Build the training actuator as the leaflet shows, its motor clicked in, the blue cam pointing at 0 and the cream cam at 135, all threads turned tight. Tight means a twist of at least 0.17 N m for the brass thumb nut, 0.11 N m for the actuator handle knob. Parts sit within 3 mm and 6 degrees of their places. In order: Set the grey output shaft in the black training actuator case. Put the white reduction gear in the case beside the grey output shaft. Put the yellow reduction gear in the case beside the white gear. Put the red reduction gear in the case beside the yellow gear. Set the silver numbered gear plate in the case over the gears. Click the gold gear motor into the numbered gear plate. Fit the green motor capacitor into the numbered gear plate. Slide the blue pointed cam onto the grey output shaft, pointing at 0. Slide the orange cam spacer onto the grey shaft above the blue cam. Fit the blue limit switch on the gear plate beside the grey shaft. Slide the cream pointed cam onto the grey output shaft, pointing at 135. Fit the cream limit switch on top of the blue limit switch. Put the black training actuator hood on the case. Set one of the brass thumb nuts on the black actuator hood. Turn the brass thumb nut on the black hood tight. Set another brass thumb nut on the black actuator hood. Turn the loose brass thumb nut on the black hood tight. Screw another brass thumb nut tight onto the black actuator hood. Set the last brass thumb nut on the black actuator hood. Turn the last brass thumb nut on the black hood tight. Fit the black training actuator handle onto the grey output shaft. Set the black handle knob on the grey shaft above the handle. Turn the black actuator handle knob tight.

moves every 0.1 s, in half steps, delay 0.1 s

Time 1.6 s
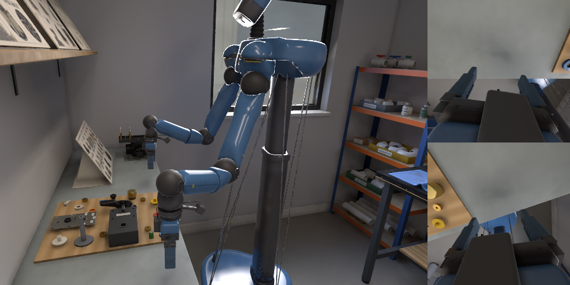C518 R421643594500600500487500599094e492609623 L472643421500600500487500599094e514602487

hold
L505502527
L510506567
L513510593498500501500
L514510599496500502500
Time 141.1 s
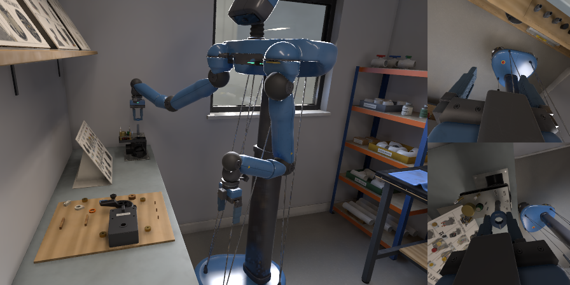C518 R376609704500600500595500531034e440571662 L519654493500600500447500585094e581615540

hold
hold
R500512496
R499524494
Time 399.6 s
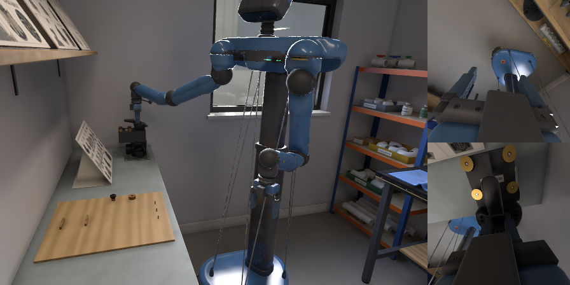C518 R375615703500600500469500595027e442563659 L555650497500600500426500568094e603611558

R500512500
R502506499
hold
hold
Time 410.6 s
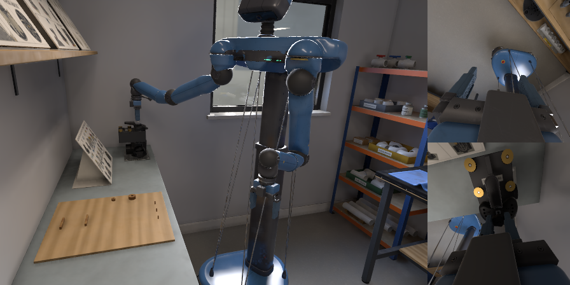C518 R375609704500600501469499595026e441561659 L555650497500600500426500568094e603611558

R500512500
R501514502
R500512500
hold
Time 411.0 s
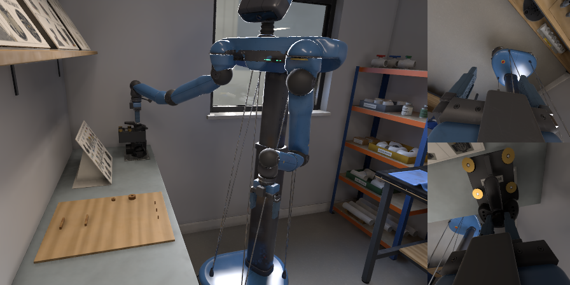C518 R375612704500600501469499595026e441562659 L555650497500600500426500568094e603611558

R500502500
hold
hold
R502502499
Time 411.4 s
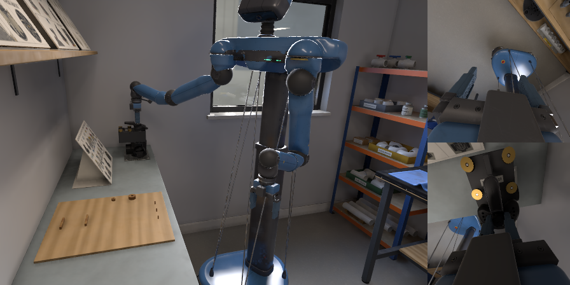C518 R375612704500600501469499595026e441562659 L555650497500600500426500568094e603611558

R503504501500502500500
R503504501500514500500
R500502500500528500500
R500502500500534500500
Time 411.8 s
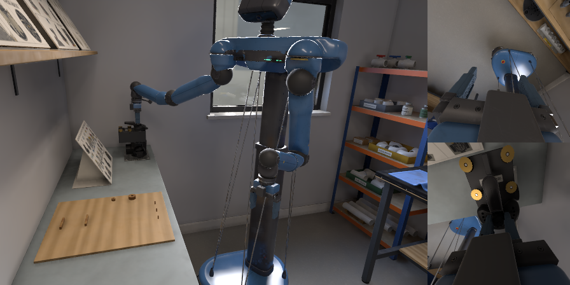C518 R375613704500600501476499597026e441562659 L555650497500600500426500568094e603611558

R500502500500532500510
R500502500500520500508
hold
hold
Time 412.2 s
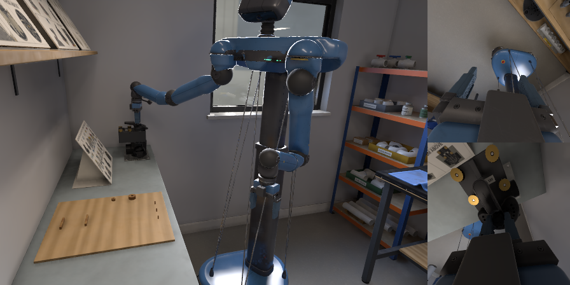C518 R375613704500600500495500600034e441562659 L555650497500600500426500568094e603611558

R500496500
R502482499
R504470498
R502478499
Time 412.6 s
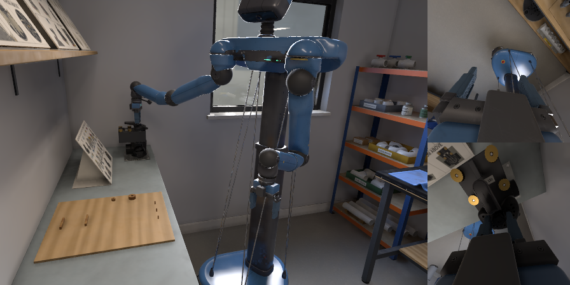C518 R375611703500600501494499600034e441562659 L555650497500600500426500568094e603611558

R500492500
hold
hold
R500500500500456500475
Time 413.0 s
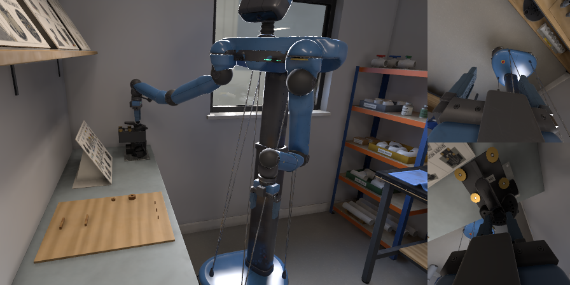C518 R376609703500600501494499600034e441562659 L555650497500600500426500568094e603611558

R500500500500410500500
R502498499499394498500
R502498499499394498500
R500500500500394500500
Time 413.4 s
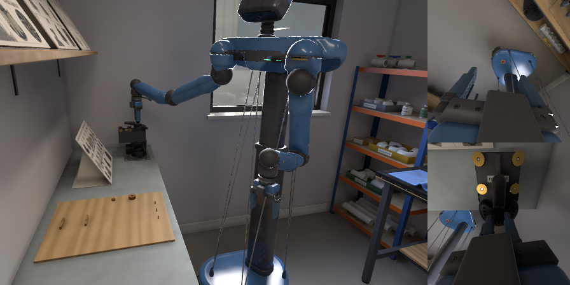C518 R376609703500600500436500577011e441561659 L555650497500600500426500568094e603611558

R500500500500394500500
R500500500500394500500
R500500500500400500500
R500500500500438500500
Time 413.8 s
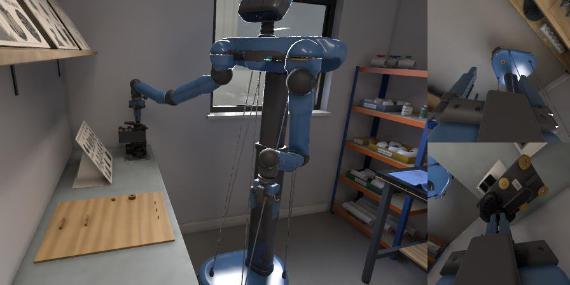C518 R376609703500600500400500507008e441562659 L555650497500600500426500568094e603611558

hold
hold
R500498500500500500500
hold
R502502499
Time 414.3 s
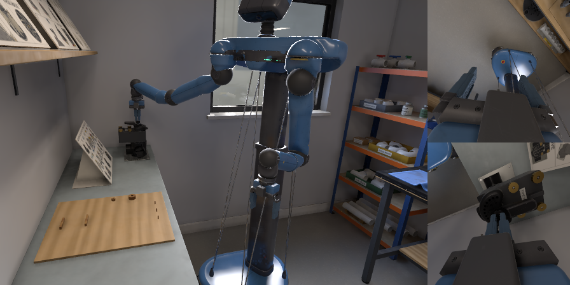C518 R375609703500600500401500488008e441561659 L555650497500600500426500568094e603611558

R502510499
R500516500500508500500
R500512500500548500500
R500512500500590500500
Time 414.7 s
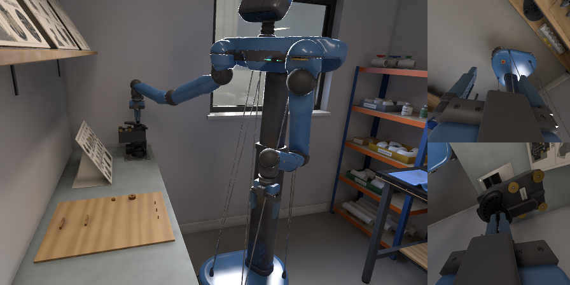C518 R376610703500600500400500504008e441562659 L555650496500600500426500568094e603611558

R498512501500610500500
R499512503500614500500
R501512502499614498500
R501512502499616498500
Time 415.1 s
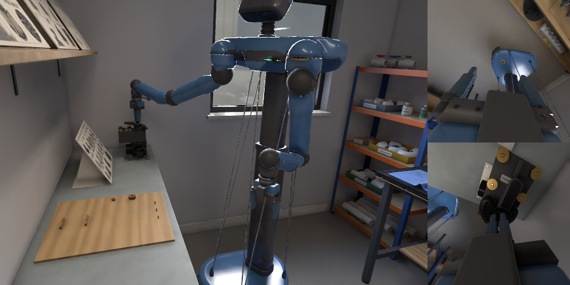C518 R375610703500600500436500577008e441561659 L555650497500600500426500568094e603611558

R501512502500616500500
R501512502500614500500
R503512501500614500500
R503512501500614500500
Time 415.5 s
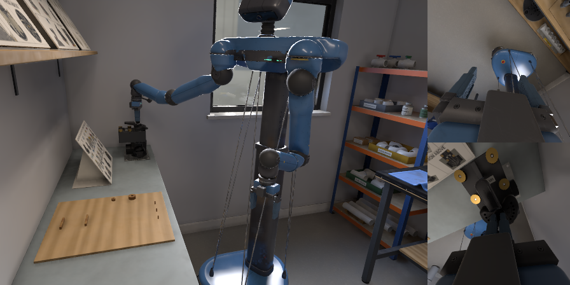C518 R375610703499600500517500599008e441562659 L555650497500600500426500568094e603611558

R503512501499614498500
R503512501499616498500
R503512501499616498500
R503512501500614500500
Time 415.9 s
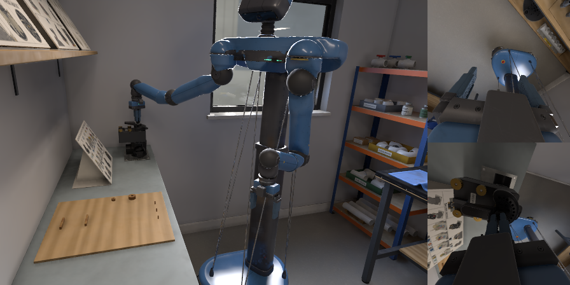C518 R375610703500600500586500551008e441562659 L555650497500600500426500568094e603611558

R503512501500614500500
R503512501499614498500
R502512499499614498500
R502512499499614498500
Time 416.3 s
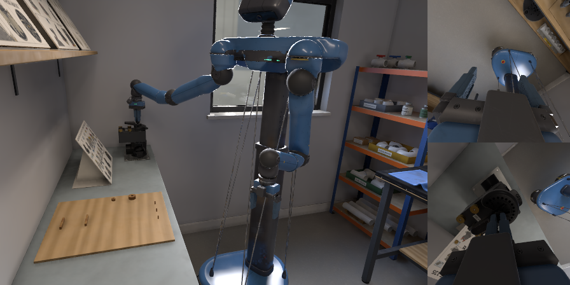C518 R375610704500600501595501468008e441562659 L555650497500600500426500568094e603611558

R502512499499614498500
R502510499500616500500
R504510498500616500500
R502510499500614500500
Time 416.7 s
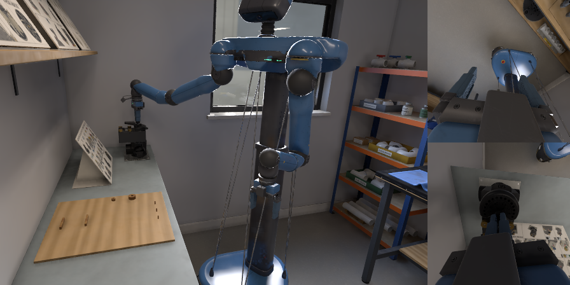C518 R376610704500600501537501407008e441562659 L555650497500600500426500568094e603611558

R502510499499614498500
R502510499499606498500
R500502500500566500500
R499496498500524500500
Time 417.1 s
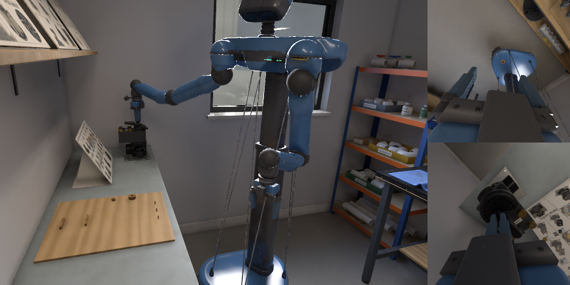C518 R376610703500600500468500405008e441562659 L555650497500600500426500568094e603611558

R499494498
hold
hold
R503498501
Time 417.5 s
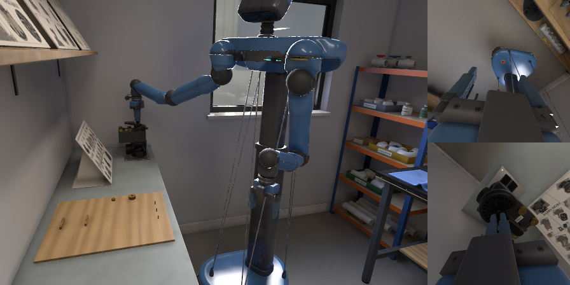C518 R375609703500600500466500406008e441562659 L555650497500600500426500568094e603611558

R501498502500492500500
R500500500500452500500
R500500500500410500500
R500500500499392498500
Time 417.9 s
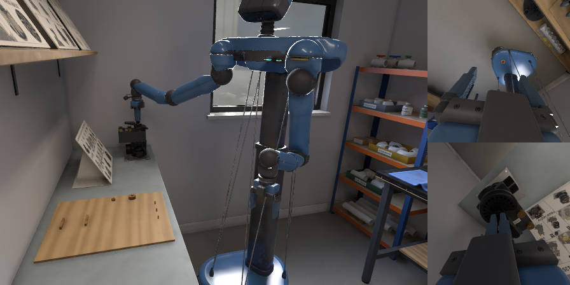C518 R376609703500600500501500400008e441562659 L555650497500600500426500568094e603611558

R500498500499388498500
R500498500500388500500
R502500499500388500500
R502500499500388500500
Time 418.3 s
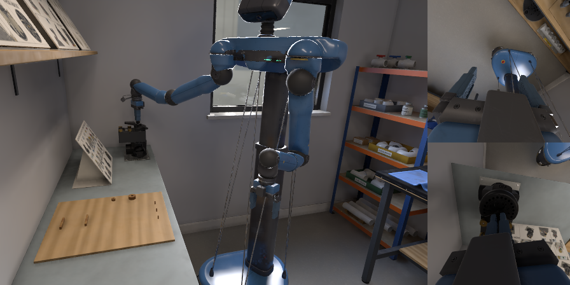C518 R376609703500600500576500435008e441562659 L555650497500600500426500568094e603611558

R500500500500388500500
R500500500500386500500
R500500500499386498500
R500500500499388498500
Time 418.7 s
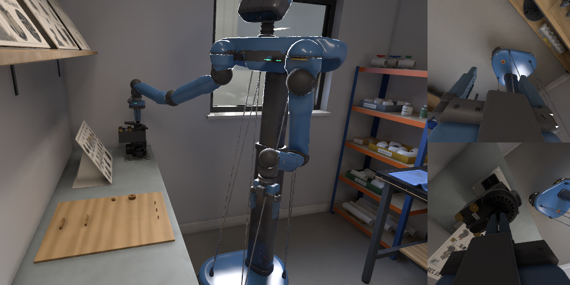C518 R376609703500600500599500516008e441562659 L555650497500600500426500568094e603611558

R500498500500388500500
R500500500500386500500
R500500500500386500500
R500498500500388500500
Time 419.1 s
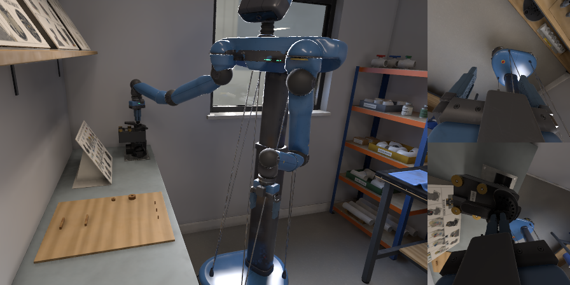C518 R375609703500600500552500586008e441562659 L555650497500600500426500568094e603611558

R502500499499388498500
R502500499499388498500
R500500500500388500500
R500500500500388500500
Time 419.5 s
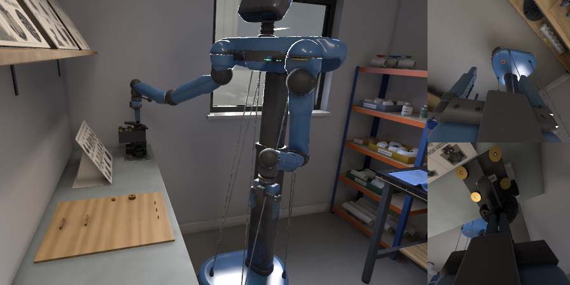C518 R376609703500600500469500595008e441562659 L555650497500600500426500568094e603611558

R500500500500386500500
R500498500500386500500
R500498500500388500500
R500500500500388500500
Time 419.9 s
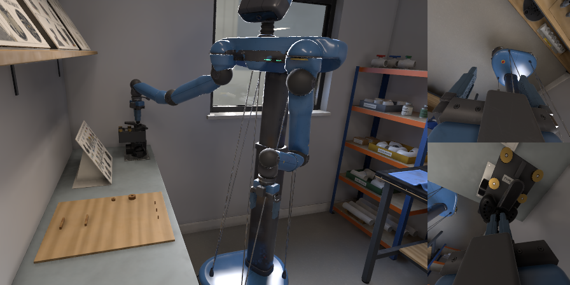C518 R376609703500600500408500538008e441562659 L555650497500600500426500568094e603611558

R500500500500394500500
R500500500500434500500
hold
hold
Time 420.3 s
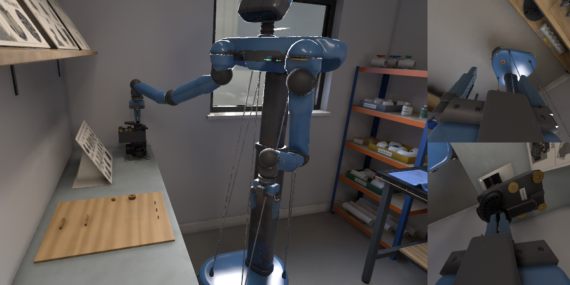C518 R375609703500600500401500488008e441562659 L555650497500600500426500568094e603611558

hold
R502508499500500500500
R502516499500508500500
R500512500500548500500
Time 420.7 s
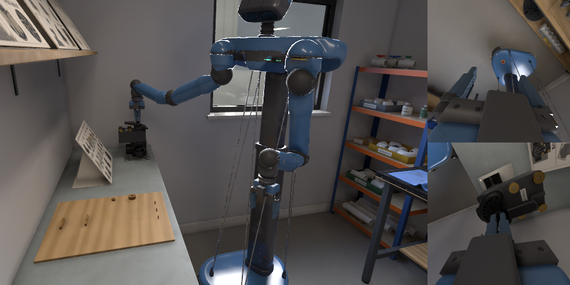C518 R376610703500600500400500491008e441562659 L555650497500600500426500568094e603611558

R500512500500590500500
R501512502500610500500
R501512502499614498500
R501512502499614498500
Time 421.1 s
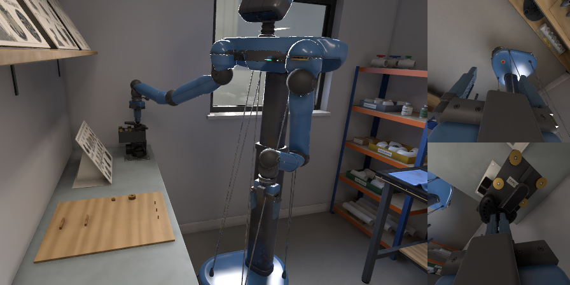C518 R375610703500600500421500561008e441562659 L555650497500600500426500568094e603611558

R501512502500616500500
R501512502500616500500
R503512501500614500500
R503512501499614498500
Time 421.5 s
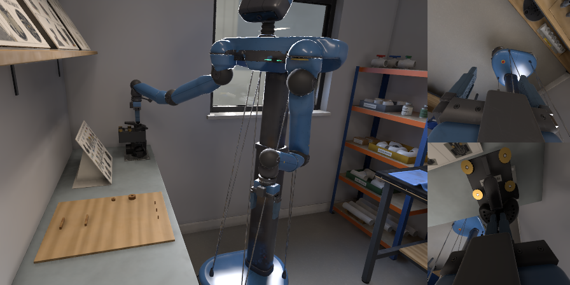C518 R375610703499600501496499600008e441562659 L555650497500600500426500568094e603611558

R503512501499614498500
R503512501500616500500
R503512501500616500500
R503512501499614498500
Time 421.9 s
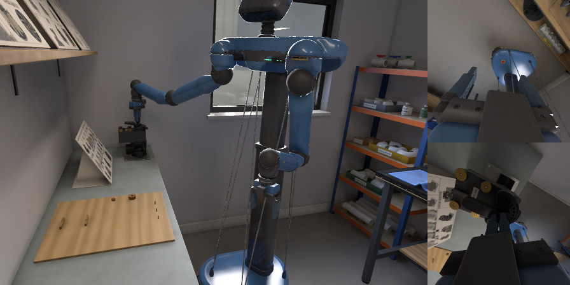C518 R375610703499600501573500568008e441562659 L555650497500600500426500568094e603611558

R503512501499614498500
R503512501499614498500
R503512501499614498500
R502512499500614500500
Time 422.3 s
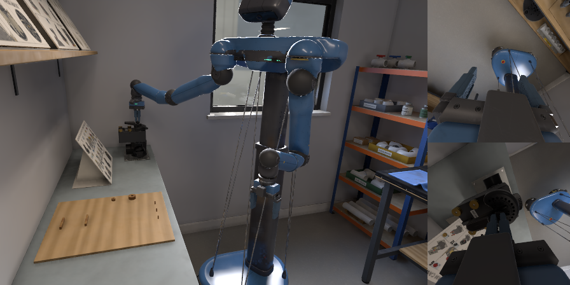C518 R375610704500600500599500489008e441561659 L555650497500600500426500568094e603611558

R504512498500616500500
R502510499499616498500
R502512499499614498500
R502510499500614500500
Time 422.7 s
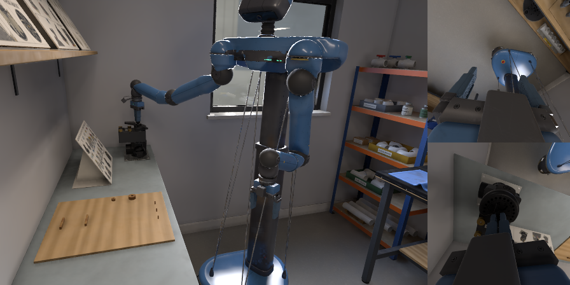C518 R375610704500600501556501417008e441562659 L555650497500600500426500568094e603611558

R502510499500614500500
R502510499500614500500
R502510499499608498500
R500502500499568498500
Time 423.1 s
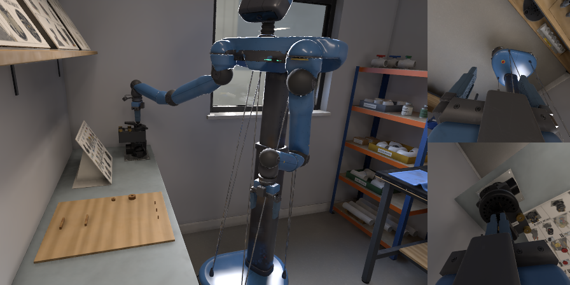C518 R376610703500600501476501403008e441562659 L555650497500600500426500568094e603611558

R500496500
R500494500500504500500
hold
hold
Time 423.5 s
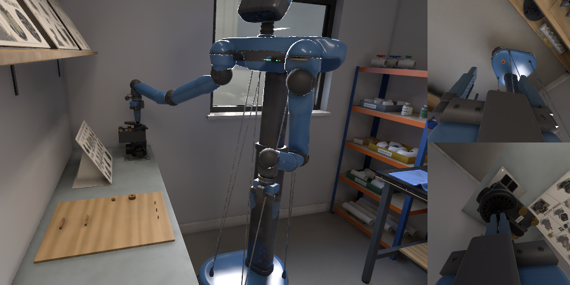C518 R375610703500600500466500406008e441562659 L555650497500600500426500568094e603611558

hold
hold
R500500500500452500500
R500500500500404500500
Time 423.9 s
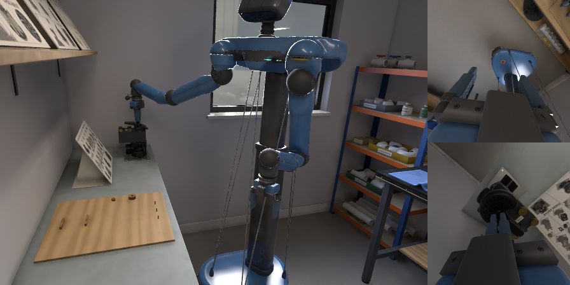C518 R376609703500600500480500402008e441562659 L555650497500600500426500568094e603611558

R500500500500390500500
R500498500500388500500
R500498500500386500500
R500498500500386500500
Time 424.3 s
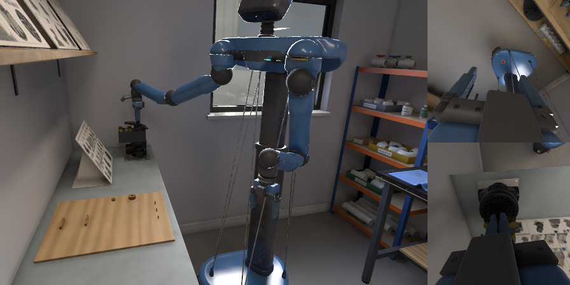C518 R376609703500600500561500421008e441562659 L555650497500600500426500568094e603611558

R500500500499388498500
R500500500499388498500
R500500500500388500500
R502500499500388500500
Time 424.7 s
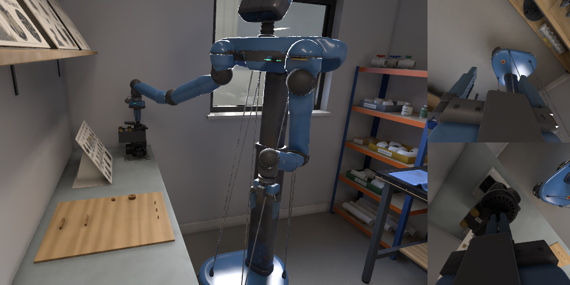C518 R375609703500600500600500494008e441562659 L555650497500600500426500568094e603611558

R502500499500386500500
R500498500500386500500
R500500500500388500500
R500500500500388500500
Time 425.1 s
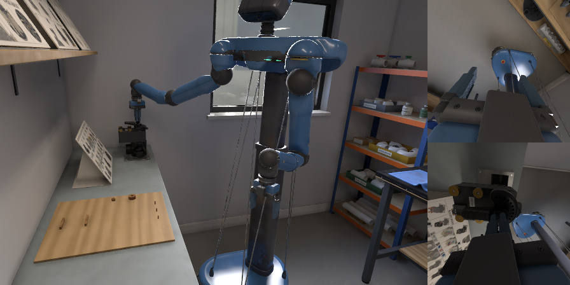C518 R376609703500600500569500572008e441562659 L555650497500600500426500568094e603611558

R500500500499388498500
R500498500501386497500
R500498500500386500500
R502500499500388500500
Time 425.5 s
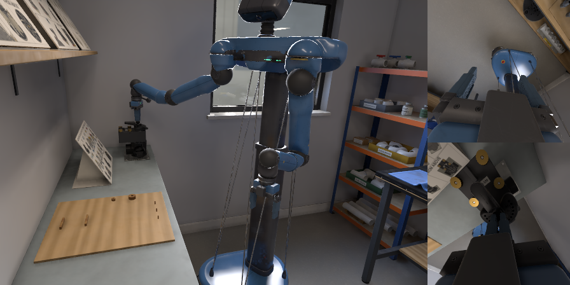C518 R375609703500600500490500599008e441562659 L555650497500600500426500568094e603611558

R502500499500388500500
R500500500500388500500
R500500500500388500500
R500500500500386500500
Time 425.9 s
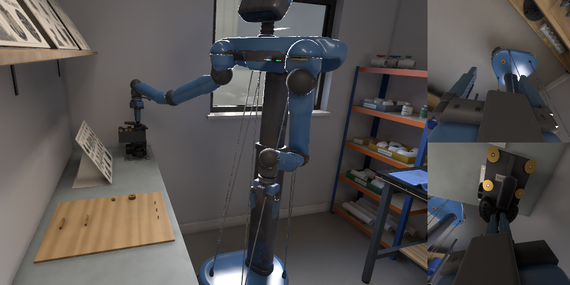C518 R376609703500600500418500557008e441562659 L555650497500600500426500568094e603611558

R500500500500386500500
R500498500500396500500
R500498500500436500500
R500500500500478500500
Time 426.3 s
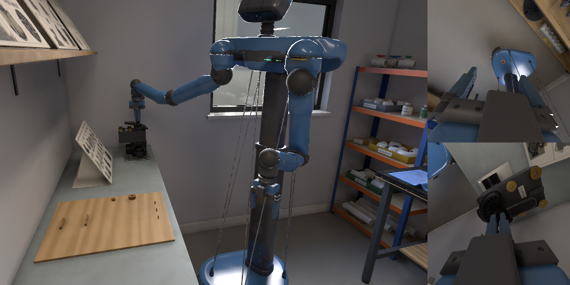C518 R376609703500600500400500490008e441562659 L555650497500600500426500568094e603611558

R500500500
hold
R500500500
R500508500
R502516499500508500500
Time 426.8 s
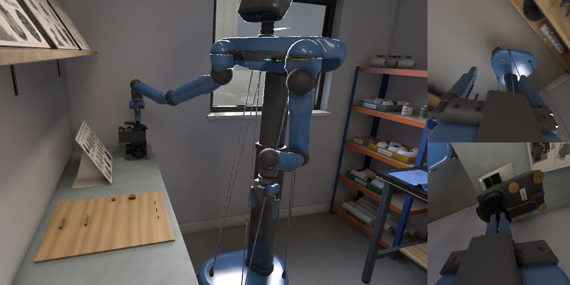C518 R375610703500600500401500489008e441562659 L555650497500600500426500568094e603611558

R502512499500548500500
R502512499500590500500
R500512500499610498500
R500512500499614498500
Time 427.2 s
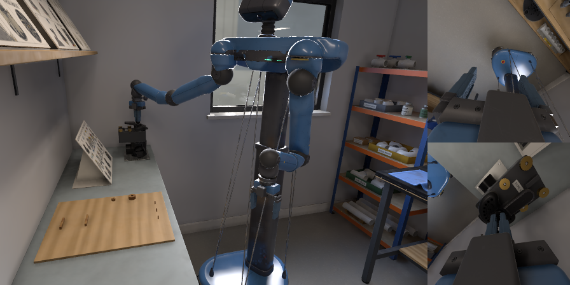C518 R376610703500600500410499544008e441562659 L555650497500600500426500568094e603611558

R500512500499614498500
R502512499500614500500
R503512501500614500500
R501512502500614500500
